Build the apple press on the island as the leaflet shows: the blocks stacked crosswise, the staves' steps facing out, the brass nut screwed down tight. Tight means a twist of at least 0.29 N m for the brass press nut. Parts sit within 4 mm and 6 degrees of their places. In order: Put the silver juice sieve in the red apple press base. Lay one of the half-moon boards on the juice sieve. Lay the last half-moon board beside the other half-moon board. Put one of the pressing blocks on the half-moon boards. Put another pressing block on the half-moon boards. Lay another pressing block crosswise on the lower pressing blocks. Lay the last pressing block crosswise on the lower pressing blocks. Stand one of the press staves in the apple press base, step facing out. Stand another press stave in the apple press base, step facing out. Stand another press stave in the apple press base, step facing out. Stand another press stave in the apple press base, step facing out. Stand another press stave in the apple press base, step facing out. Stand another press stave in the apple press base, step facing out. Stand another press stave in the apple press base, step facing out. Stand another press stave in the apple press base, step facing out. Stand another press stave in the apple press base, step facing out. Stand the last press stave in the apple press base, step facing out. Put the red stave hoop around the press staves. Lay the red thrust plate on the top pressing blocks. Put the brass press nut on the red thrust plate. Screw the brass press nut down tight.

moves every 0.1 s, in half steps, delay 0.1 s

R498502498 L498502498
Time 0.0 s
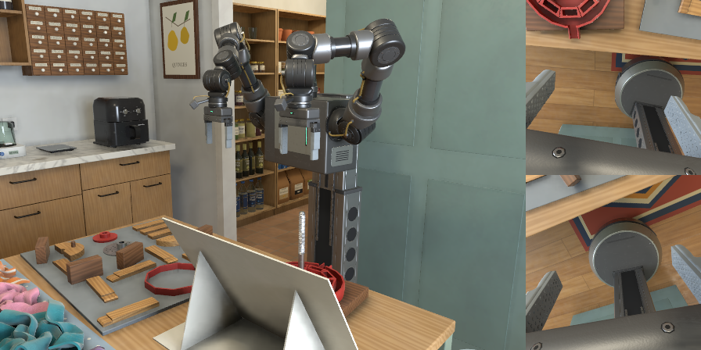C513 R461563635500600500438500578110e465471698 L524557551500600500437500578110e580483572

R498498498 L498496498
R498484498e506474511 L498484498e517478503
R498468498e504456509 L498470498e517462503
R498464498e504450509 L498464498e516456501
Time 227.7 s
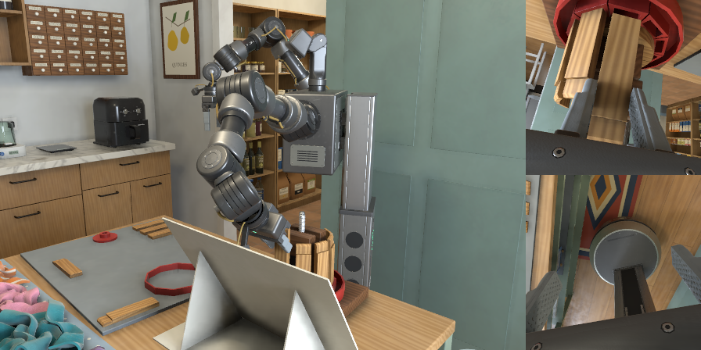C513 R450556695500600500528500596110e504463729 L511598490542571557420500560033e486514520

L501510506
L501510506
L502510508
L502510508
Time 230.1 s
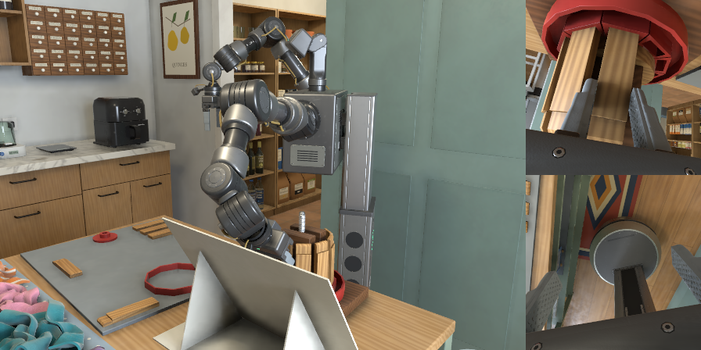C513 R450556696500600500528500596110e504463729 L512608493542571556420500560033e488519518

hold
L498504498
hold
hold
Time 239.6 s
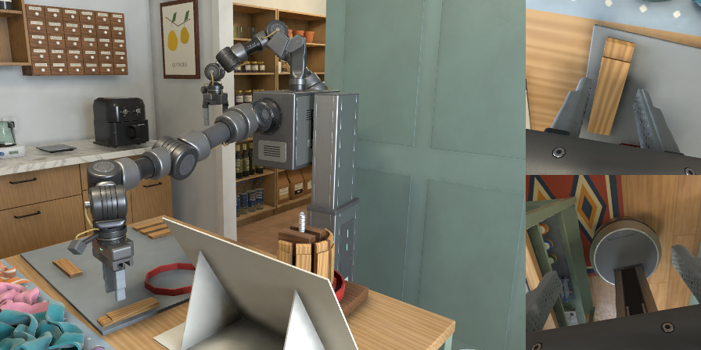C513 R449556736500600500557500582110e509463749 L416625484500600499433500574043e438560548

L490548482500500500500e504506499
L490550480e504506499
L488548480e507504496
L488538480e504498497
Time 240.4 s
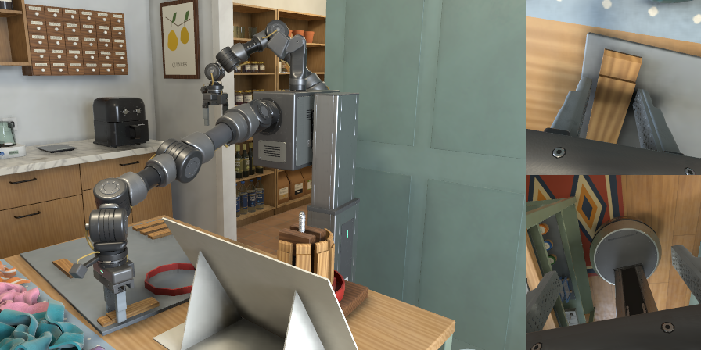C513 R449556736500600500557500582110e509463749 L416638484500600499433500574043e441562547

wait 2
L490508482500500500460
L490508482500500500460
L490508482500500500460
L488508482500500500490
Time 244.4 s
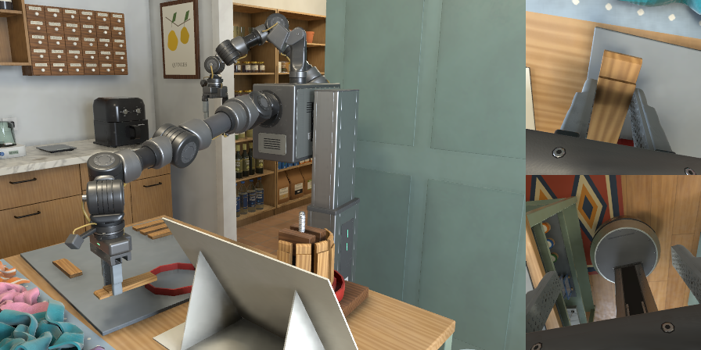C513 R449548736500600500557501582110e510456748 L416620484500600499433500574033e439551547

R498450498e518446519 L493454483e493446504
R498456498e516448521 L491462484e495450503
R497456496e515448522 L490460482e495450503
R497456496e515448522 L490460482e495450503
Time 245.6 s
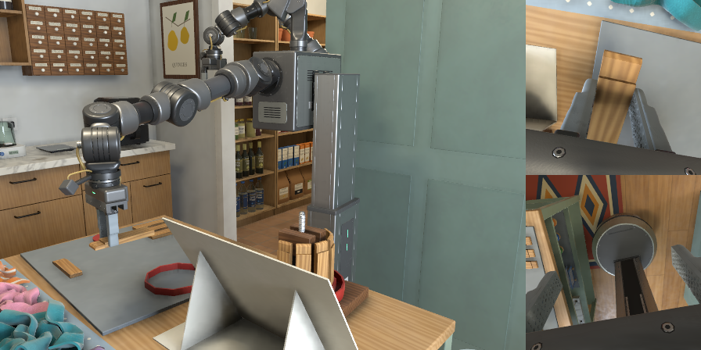C513 R449519736500600500557501582110e510428748 L416591483500600499433500574033e439523547

R498470498e511454524 L490474482e495454503
R498482498e511468524 L490486482e495470503
Le493484504
R497500496
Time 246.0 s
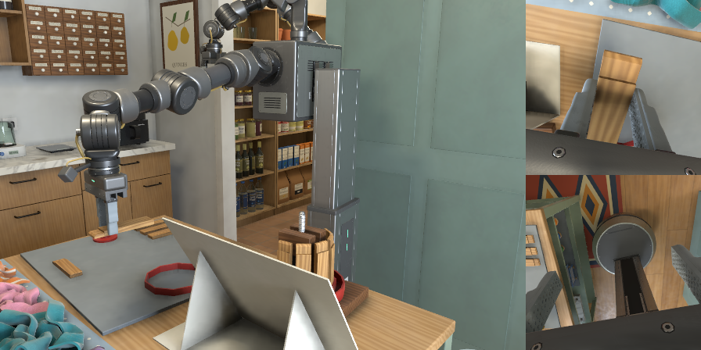C513 R449514736500600500557500582110e509421748 L416586484500600499432500574033e439516547

hold
hold
hold
L493506483500502500500
L494508483500506498500
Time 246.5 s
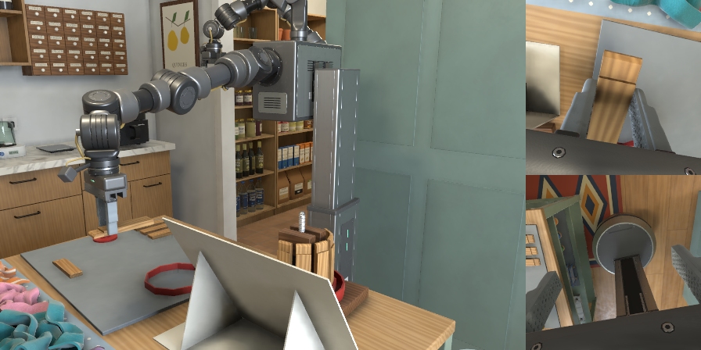C513 R449514736500600500557500582110e509421748 L416586484500600499432500574033e439516547

L499512486501510496500
L504514487502516491500
L510516490502522489500
L515518493502528489500
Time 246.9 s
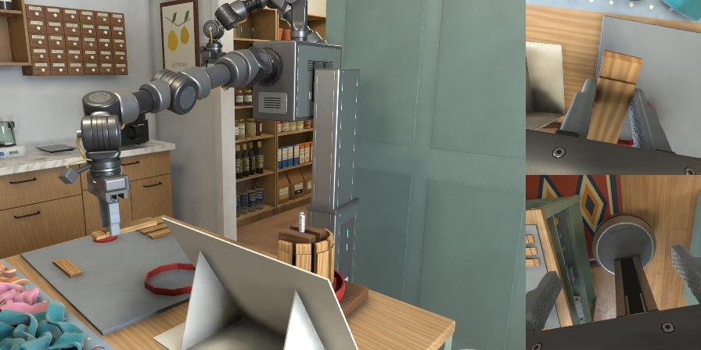C513 R449514736500600500557500582110e509421748 L417587484502600500437501578033e439516547

L520522496504532487500
L524522497505536485500
L524522497507538482500
L524522499509538482500
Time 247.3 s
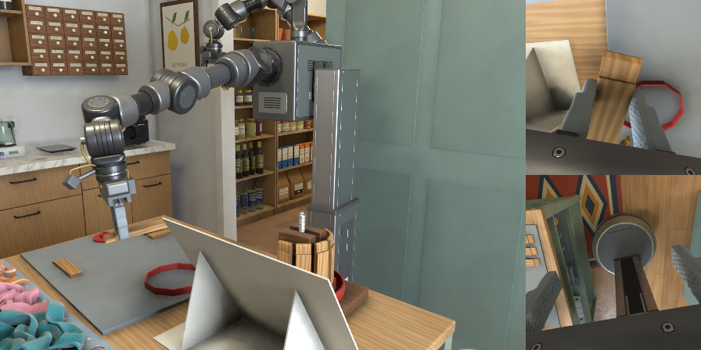C513 R449514736500600500557500582110e509421748 L423590487511599501455504589033e439515547

L524522499509540482500
L524520499509540484500
L524518497509538486500
L524518499511536485500
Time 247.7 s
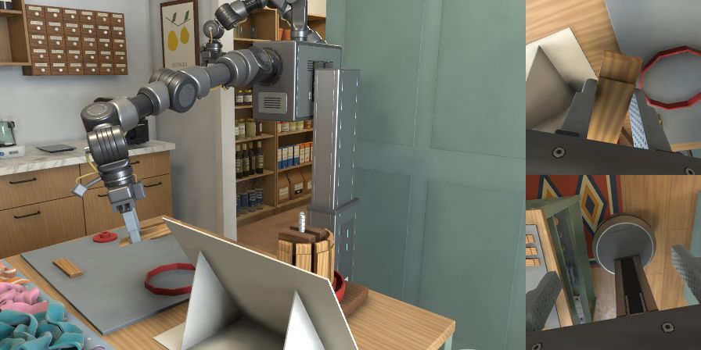C513 R449514736500600500557500582110e509421748 L430593490523597502481502598033e439515547

L524518499513538483500
L522518498513538483500
L520516496513538485500
L522514496513538485500
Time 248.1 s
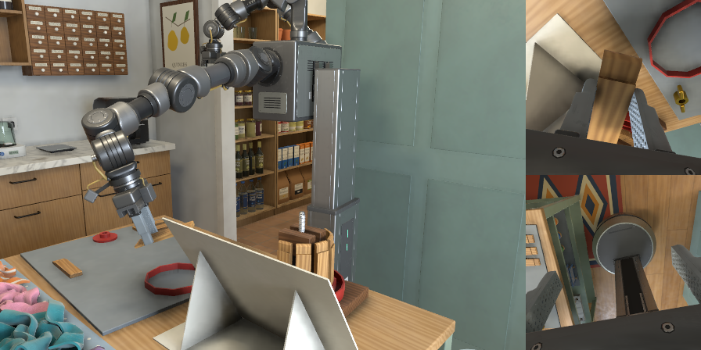C513 R449514736500600500557500582110e509421748 L438595494535594503510493599033e439515547

L520514498515536485500
L522514498515536485500
L517516494515532485500
L515516493516530487500e507498496
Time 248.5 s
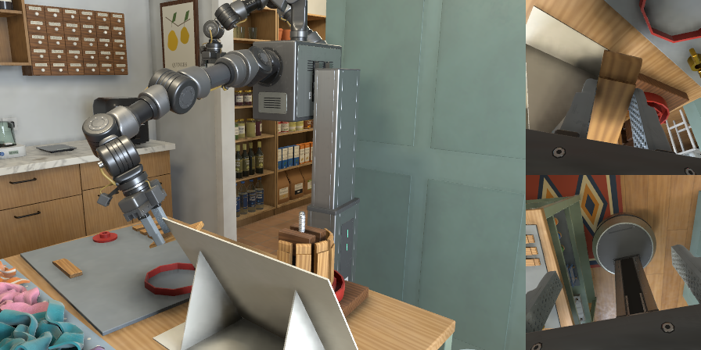C513 R449514736500600500557500582110e509421748 L445596497544590502533481593033e439516547

L513514491516530487500e511488494
L515516493518532486500e511488492
L517518494520534486500e510492490
L517520494522534485500
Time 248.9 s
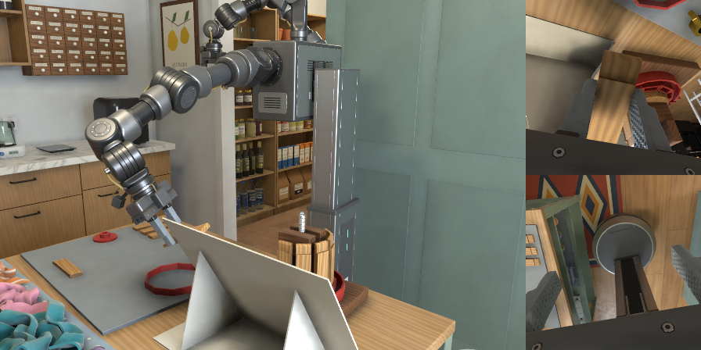C513 R449514736500600500557500582110e509421748 L451597500552585502547469583033e441514546

L515520495521532484500
L516520497523532483500
L516520497523532483500
L518518496524532485500
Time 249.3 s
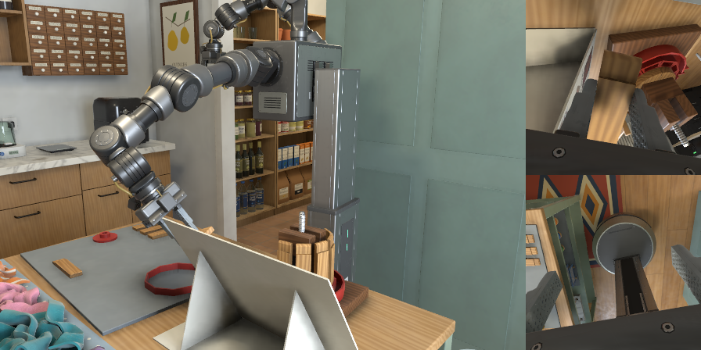C513 R449514736500600500557500582110e509421748 L458598503561579501560453565033e441513545

L515518495524532485500
L515516495525530485500e498484500
L515518495525530483500e489486504
L514516497527528482500e487486509
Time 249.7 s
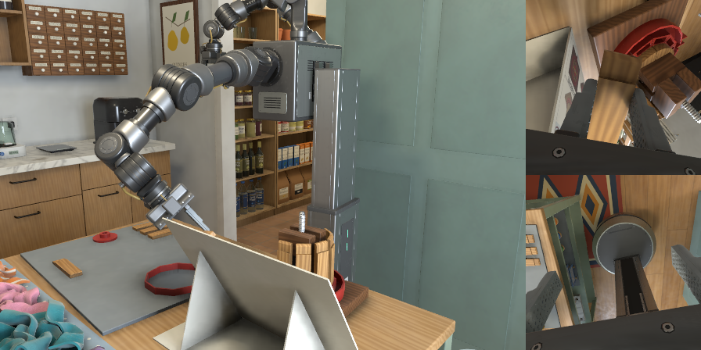C513 R449514736500600500557500582110e509421748 L464598506568573499567438542033e442513545

L512516498527528482500e489498506
L513514495527528482500e491500504
L515514493527526482500e493504504
L517512494529526480500e491498508
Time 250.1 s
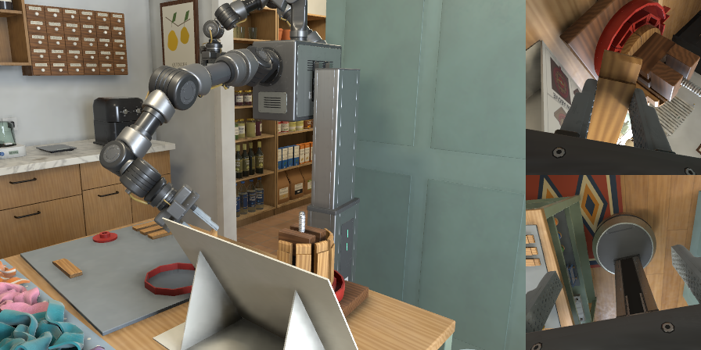C513 R449514736500600500557500582110e509420748 L470598509576565497564425516033e440514546

L515510495529526480500
L516510497529526482500
L516508497529526482500e490486500
L516508499531526482500e488486500
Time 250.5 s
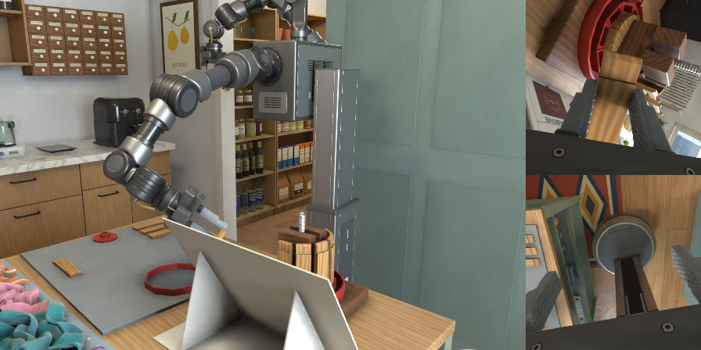C513 R449514736500600500557500582110e509420748 L476598511583556495555417489033e440518547

L516508497531524482500e487484505
L518506496531522482500e485480505
L516504499531522480500
L516504499531522480500
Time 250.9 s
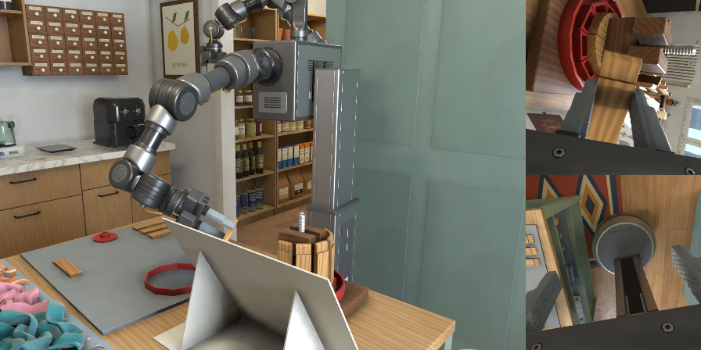C513 R449514736500600500557500582110e509420748 L481597513588546492540416463033e439521549

L516502499531522480500e490482502
L516502499531520482500e486476503
L516500501533518481500e484476503
L516498499533518479500e490482502
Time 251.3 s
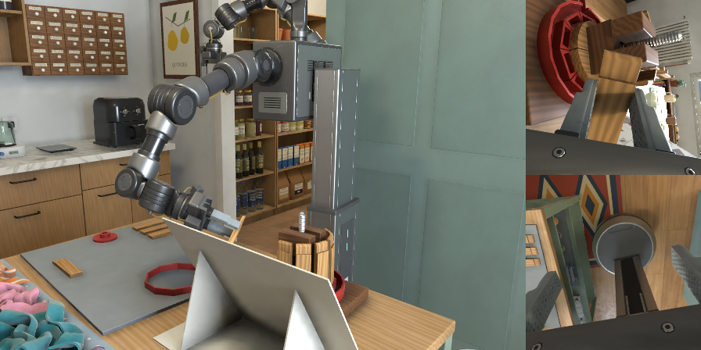C513 R449514736500600500557500582110e509421748 L485597514592537487523422441033e437524551

L514498499533518479500e488484502
L514498499533518479500e488484502
L515498501534518479500e486484503
L515496501534516477500e487484507
